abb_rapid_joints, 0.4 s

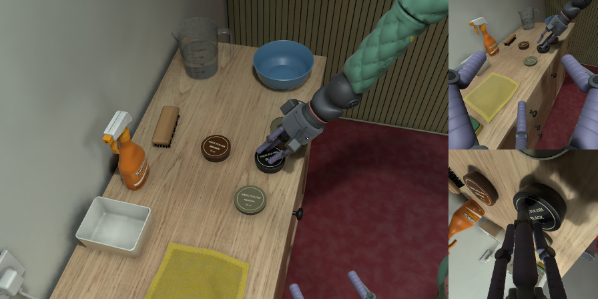R joints 38 14 54 80 108 20 -73, 542 -373 845, 66 17 -74, -71 -19 -68, 32. L joints 20 17 37 117 95 63 16, 434 39 1034, 44 -89 -13, -84 -46 28, 102. Torso joints 266. Camera 497 331 1754, 13 -61 -78, -99 -14 -6
T_ROB_R: MoveAbsJ [37.7,14.5,54.4,80.2,107.9,20.3,-72.8], vmax, fine, tool0;
T_ROB_R: g_MoveTo 32.2;
T_ROB_L: MoveAbsJ [19.6,16.5,37.5,117.4,95.2,63.3,16.2], vmax, fine, tool0;
T_ROB_L: g_MoveTo 102.0;
Set_torso [266.4];

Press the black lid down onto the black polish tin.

T_ROB_R: MoveAbsJ [38.1,16.7,56.0,77.5,109.0,19.7,-74.2], vmax, fine, tool0;
T_ROB_L: MoveAbsJ [19.2,16.7,37.3,117.2,95.4,63.1,16.6], vmax, fine, tool0;
Set_torso [265.3];
